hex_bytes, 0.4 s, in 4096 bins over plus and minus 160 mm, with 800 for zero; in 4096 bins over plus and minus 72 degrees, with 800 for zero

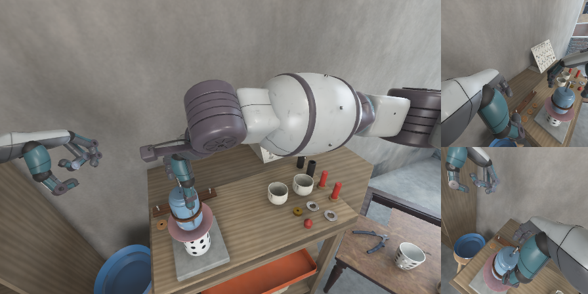R -128 353 333, -15 99 -9, -47 1 88, 88, tips 22 4 153, 34 112 155, 9 112 155. L -351 305 341, 41 91 -8, -20 1 -98, 29, tips 24 -24 133, 24 -92 135, 9 -54 93. Camera 652, -6 59 80, 100 10 0

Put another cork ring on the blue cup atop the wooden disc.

8057FC77E800800800403800800800800800800800800800800801800800800800C16800800800800800800800800800
